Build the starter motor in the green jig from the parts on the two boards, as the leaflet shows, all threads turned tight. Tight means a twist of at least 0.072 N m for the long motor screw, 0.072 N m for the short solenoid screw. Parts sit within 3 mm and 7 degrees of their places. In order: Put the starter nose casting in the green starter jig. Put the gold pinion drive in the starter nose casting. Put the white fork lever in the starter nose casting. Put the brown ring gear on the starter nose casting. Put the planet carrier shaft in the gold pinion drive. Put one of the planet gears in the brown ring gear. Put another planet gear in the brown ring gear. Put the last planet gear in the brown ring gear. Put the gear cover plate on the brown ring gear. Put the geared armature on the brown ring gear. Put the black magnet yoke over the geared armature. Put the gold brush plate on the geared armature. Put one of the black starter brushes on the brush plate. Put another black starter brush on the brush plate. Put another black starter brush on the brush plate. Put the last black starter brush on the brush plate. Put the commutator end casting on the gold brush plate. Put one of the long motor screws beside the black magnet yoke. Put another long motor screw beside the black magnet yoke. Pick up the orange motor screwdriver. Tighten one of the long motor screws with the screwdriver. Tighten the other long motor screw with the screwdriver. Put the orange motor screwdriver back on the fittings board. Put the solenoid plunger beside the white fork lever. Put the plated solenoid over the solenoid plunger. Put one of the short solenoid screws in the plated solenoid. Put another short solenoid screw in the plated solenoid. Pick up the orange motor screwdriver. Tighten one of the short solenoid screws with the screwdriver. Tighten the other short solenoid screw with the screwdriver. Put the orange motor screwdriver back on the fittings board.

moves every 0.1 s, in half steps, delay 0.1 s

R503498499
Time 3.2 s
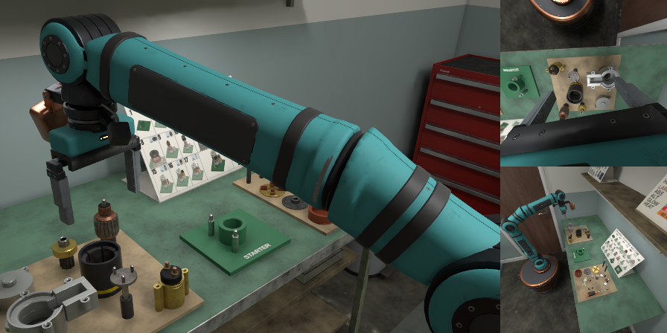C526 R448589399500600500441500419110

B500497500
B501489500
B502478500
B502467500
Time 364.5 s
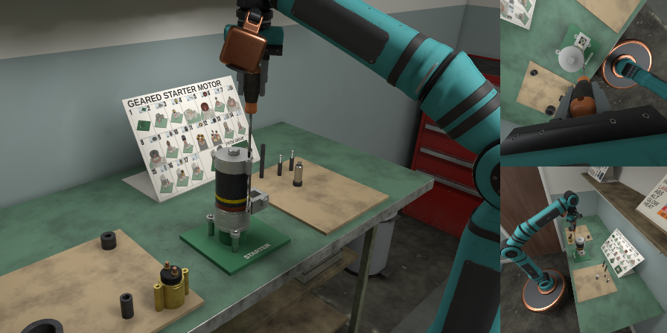C526 R504566472500600500600500507031

R501504498
R502506497
R504506497
R503502499500500500500
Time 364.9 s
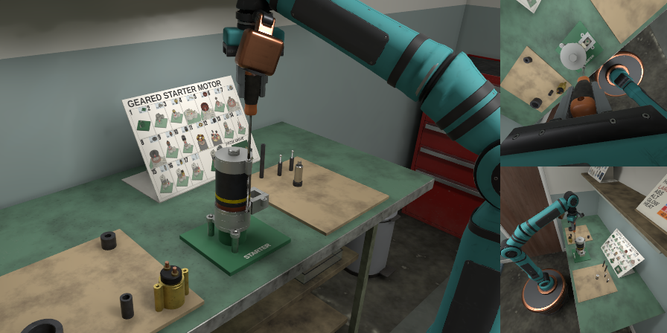C526 R504567472500600500597500522031

hold
hold
hold
R501500498500544500500
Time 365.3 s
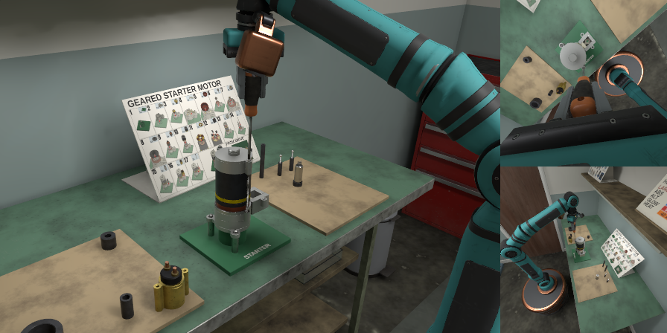C526 R504567472500600500597500523031

R501500498501590498500
R501500498501620498500
R503500499500624500500
R505500498502624501500
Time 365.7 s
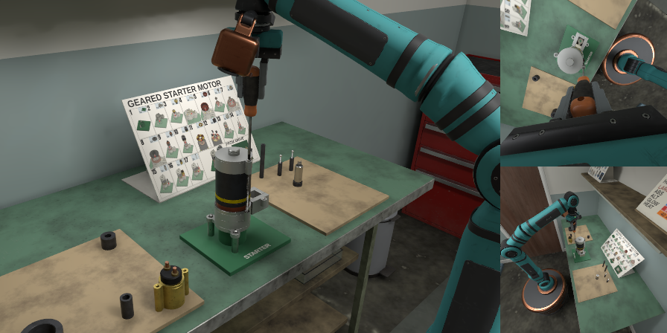C526 R504567472501600500597499477031

R504500497502624501500
R503500499501624498500
R503500499501624498500
R503500499500624500500
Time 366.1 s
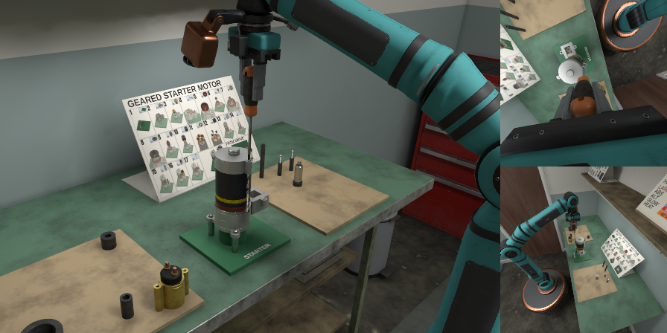C526 R504567472500600500551500414031

R504500497501624498500
R504500497501624498500
R504500497501624498500
R504500497501624498500
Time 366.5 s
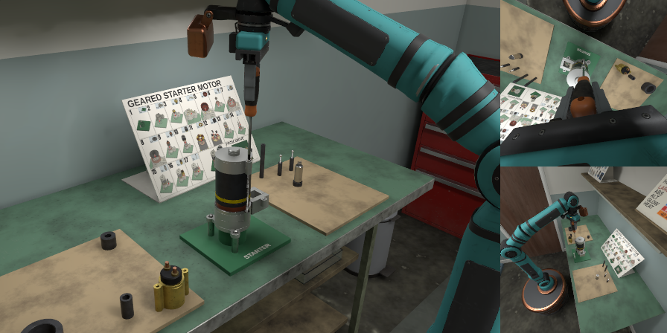C526 R504567472500600500472500404031

R504500497501624498500
R501500498499624497500
R501500498499624497500
R501500498501624498500
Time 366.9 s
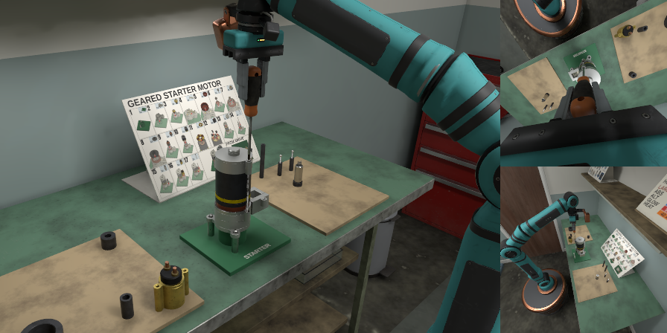C526 R504567472500600500411500454031

R504500497500624500500
R504500497500624500500
R503500499498624499500
R501500498499624497500
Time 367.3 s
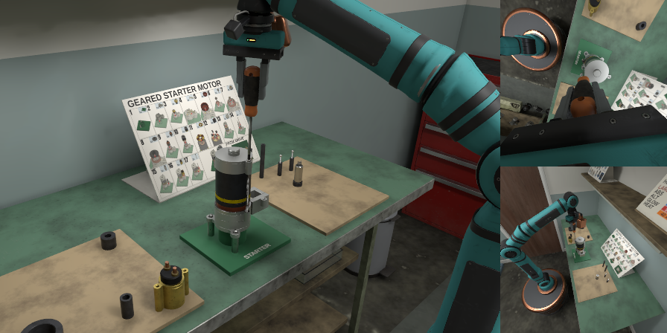C526 R504567472499600500406499533031

R501500498499624497500
R501500498500624500500
R503498499500616500500
R503494499498576499500
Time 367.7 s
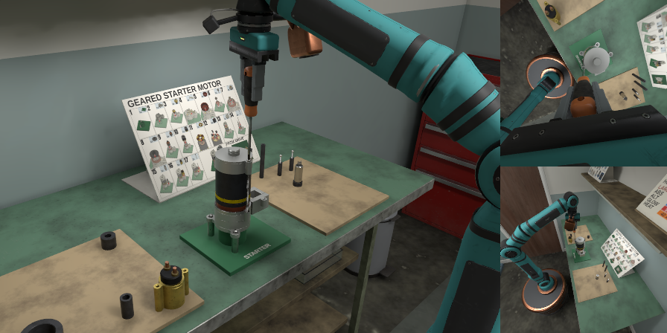C526 R504568472500600500459500591031

R501488498498524499500
R501488498500460500500
R504492497500412500500
R503496499500384500500
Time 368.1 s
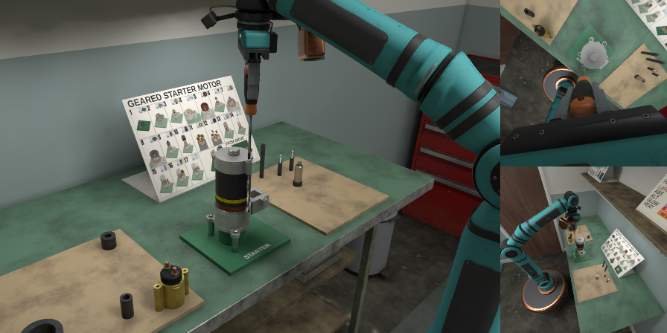C526 R504566472501600500481501598031

R503496499500378500500
R501496498499378502500
R501498498499378502500
R503498499501376503500
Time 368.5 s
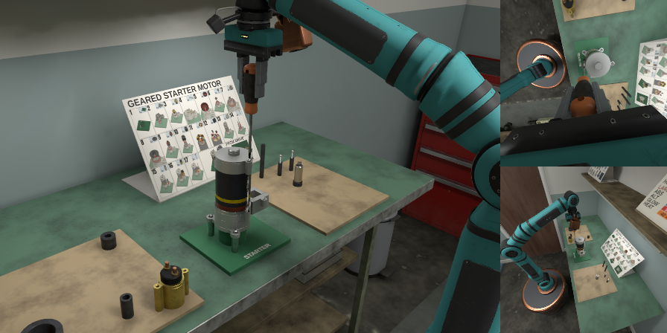C526 R504566472501600499418501558031

R503498499502376501500
R504496497502376501500
R501496498500378500500
R501498498499378502500
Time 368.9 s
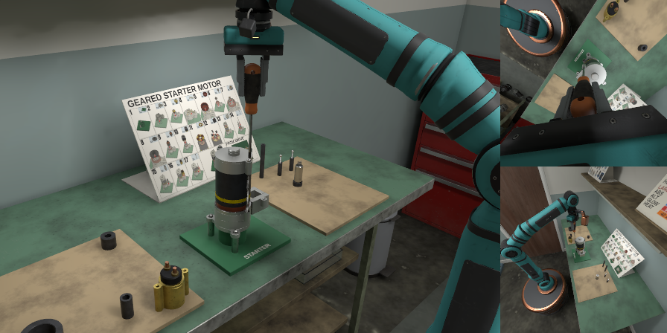C526 R504566472501600500402501481031

R503498499499376502500
R503498499499376502500
R503496499500376500500
R503498499500378500500
